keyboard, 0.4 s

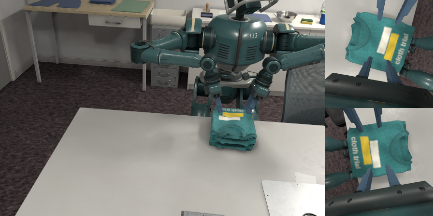R 270 713 1217, 31 94 -12, -6 -11 -99, 36. L 391 711 1208, -32 94 -9, 7 12 99, 36. Base. Camera 1559, 2 51 86, 100 -3 0

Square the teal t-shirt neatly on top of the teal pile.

R> a5 f3 s67 x3 L> a9 f4 s64 x3
